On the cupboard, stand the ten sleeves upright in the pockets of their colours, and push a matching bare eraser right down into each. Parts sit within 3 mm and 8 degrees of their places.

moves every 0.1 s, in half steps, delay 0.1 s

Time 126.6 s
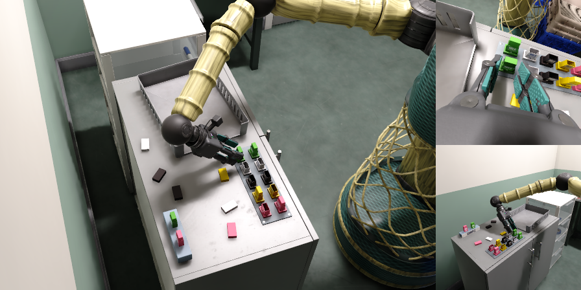C551 R515802489567571522532499405036e533727577

R499468497500512500500
R495462493500532500500
R490466490502552501500
R487474491500564500500
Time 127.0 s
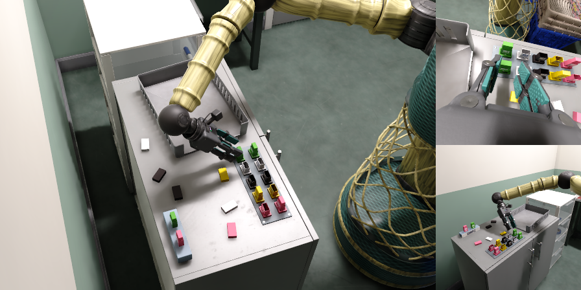C551 R514796488570571511516499401036e534724581

R488482489500566500500e510502578
R491490488500566500500e512506579
R490496485500566500500e517502582
R491498486498566499500e518504580
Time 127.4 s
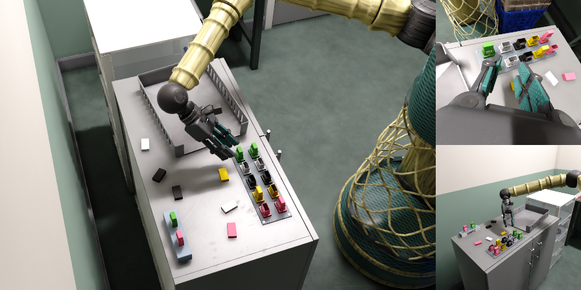C551 R512793486567571477468499405036e536724596

R493502487498566499500
R493506487500568500500
R492506485500568500500
R495506484500566500500
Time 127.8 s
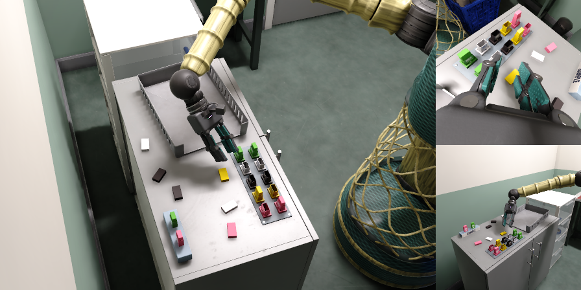C551 R510794483548571448426500432036e540723612

R495508484500564500500
R496508486498556499500
R498504490498544499500
R500502496500526500500e509490514
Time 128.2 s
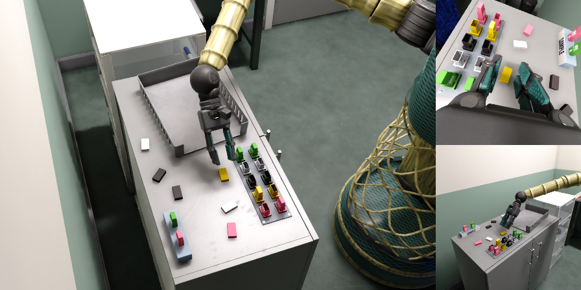C551 R508795479521570432405500470036e544721623

hold
R501500498
hold
hold
hold
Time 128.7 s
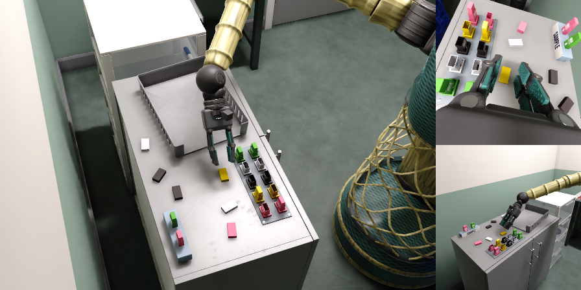C551 R508795479516570431403500477036e545719625

hold
R501500498
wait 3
R501520498
R503542499499502502500
R503544499
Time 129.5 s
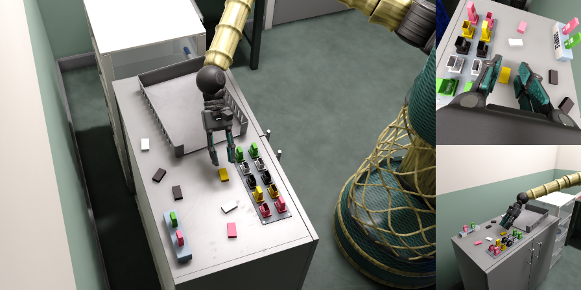C551 R508797479516570431403500477036e545720624

R500532500
R501518498
R503510499
hold
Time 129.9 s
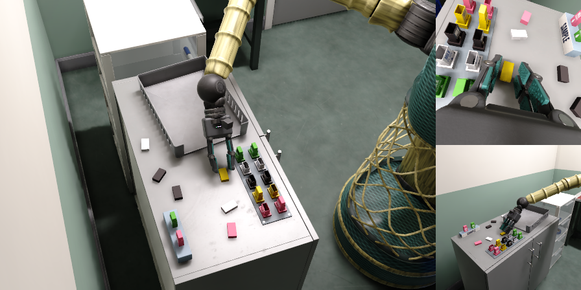C551 R508805479515570430402499478036e544722623

R500500500
R501500498500500500479
hold
hold
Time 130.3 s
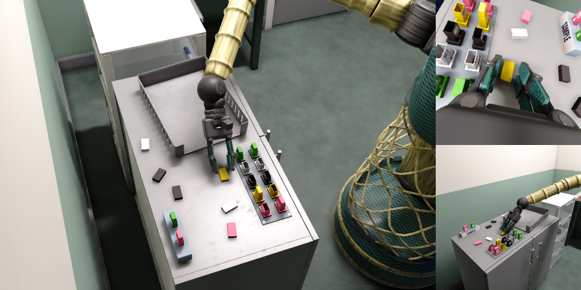C551 R508805479515570430402499478036e544723623

R500498500
hold
hold
hold
R505486498503498504500
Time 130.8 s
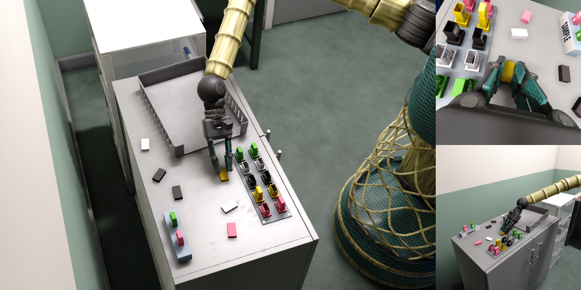C551 R508805479515570430402499478023e544723623

R509474496507492508500
R523464487514480521500
R537458481521470536500e502434467
R545452479526464544500
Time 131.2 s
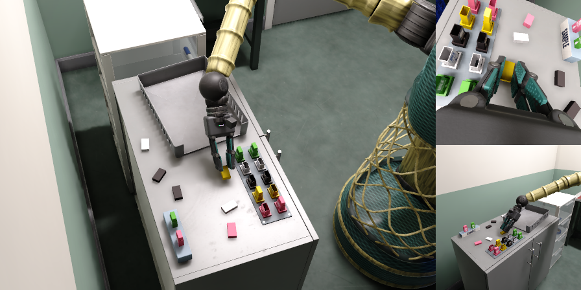C551 R511801478515574435405493471023e544717621

R545450479527462546500
R545454476528460545500
R546460477528460545500
R548468478526462545500
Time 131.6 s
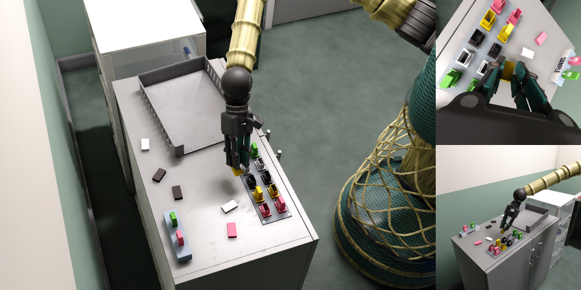C551 R520791473502588453423471443023e546698610

R547474480526462545500e525416432
R547482480528462545500e527420424
R548492478528460545500e529422416
R548500478526462544500e532426411
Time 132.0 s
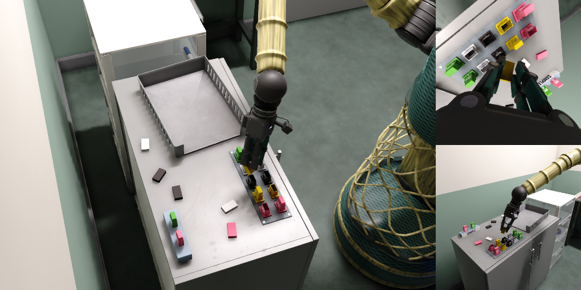C551 R530785469481593469456463418023e552679595

R549504481526462544500e534434407
R548510483526462545500e534442403
R546516482526462545500e534452398
R546520482526462544500e533462393
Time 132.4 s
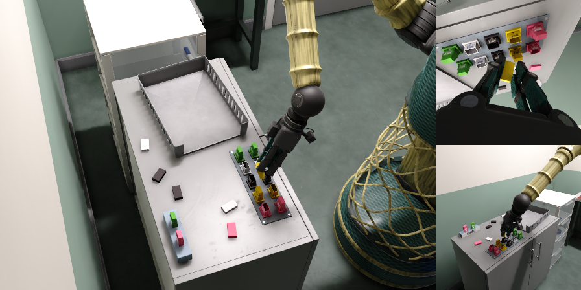C551 R540786465457588478494473404023e559665575

R545522483525462543500e533474393
R539520487521468536500e528484406
R531518489517476527500e523494424
R514512494509486516500
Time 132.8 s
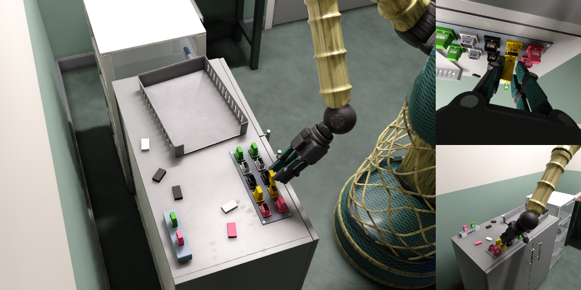C551 R550790462437574478527494404023e567658553

R505508498
hold
R500500500
hold
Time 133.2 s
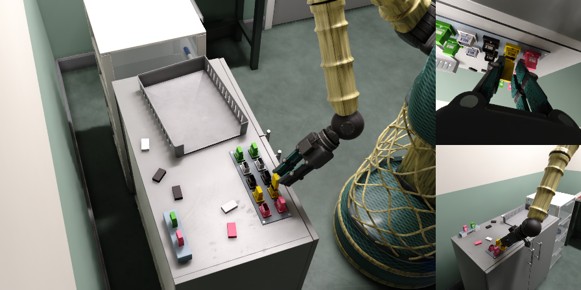C551 R552792461433571477533500405023e568658547

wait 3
R500500500
hold
hold
R500506500503500499500
